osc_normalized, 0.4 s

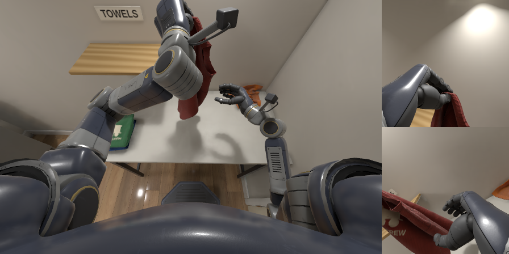R 489 -124 304, 35 92 -17, 93 -36 0, 54, tips 15 13 124, 21 81 125, 4 82 125, -13 82 122, -28 84 110. L 526 5 544, 85 -31 -43, -53 -52 -67, 0, tips 14 -41 125, 23 -51 126, 5 -50 125, -13 -47 121, -28 -49 109. Base. Head 0 60. Camera 100 -1 695, 50 0 -87, 0 -100 0

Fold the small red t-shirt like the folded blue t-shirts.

[0.012, 0.205, 0.006, 0.003, -0.010, -0.112, -0.13, 0.000, 0.000, 0.000, 0.000, 0.000, 0.000, 0.000, 0.000, 0.000, 0.000, 0.000, 0.000, 0.000, 0.000, 0.000, 0.000, 0.000, 0.000, 0.000, 0.000, 0.000, 1.00, 0.000, 0.000, 0.000, 0.000, 0.000, 0.000, 0.000, 0.000, 0.000, 0.000, 0.000, 0.000, 0.000, 0.000, 0.000, 0.000, 0.000, 0.000, 0.000, 0.000]
